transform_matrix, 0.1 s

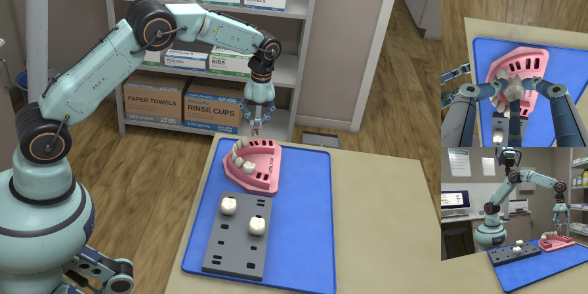R 549 189 137, 0 0 -100, 76 -65 0, 28, tips 0 -21 146, 19 11 146, -20 12 146. Base. Camera 246 -971 905, 13 80 -59, 99 -13 5
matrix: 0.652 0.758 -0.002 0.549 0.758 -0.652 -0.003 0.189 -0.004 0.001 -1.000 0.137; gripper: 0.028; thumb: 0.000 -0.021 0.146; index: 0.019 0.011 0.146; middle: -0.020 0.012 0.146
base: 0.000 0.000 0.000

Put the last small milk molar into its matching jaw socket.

matrix: 0.706 0.708 -0.005 0.550 0.708 -0.706 0.004 0.197 -0.001 -0.006 -1.000 0.126; gripper: 0.014; thumb: 0.000 -0.002 0.136; index: -0.006 -0.002 0.131; middle: 0.005 -0.004 0.131
